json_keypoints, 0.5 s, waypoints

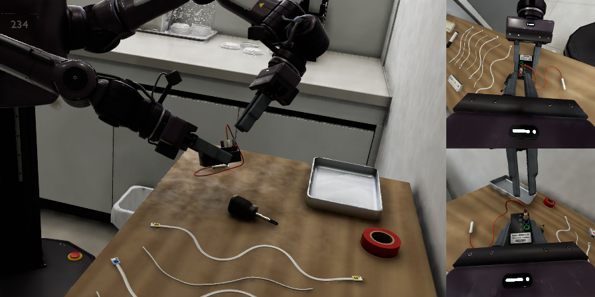R 617 326 81, 36 83 -42, 91 -20 37, 40. L 615 369 141, 17 -66 -74, -91 19 -38, 15. Camera 1337 -71 454, -80 45 -40, 44 89 10
{"right": {"points": [574.5, 225.7, 131.2, 590.1, 331.7, 69.5, 644.2, 319.9, 91.9]}, "left": {"points": [595.4, 447.3, 229.8, 599.4, 372.0, 134.8, 631.4, 365.2, 148.1]}}

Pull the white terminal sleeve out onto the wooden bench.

{"right": {"points": [574.7, 225.5, 131.1, 594.6, 330.7, 71.5, 639.8, 320.9, 90.2]}, "left": {"points": [595.1, 413.2, 213.0, 599.9, 340.5, 116.1, 631.8, 333.3, 129.5]}}
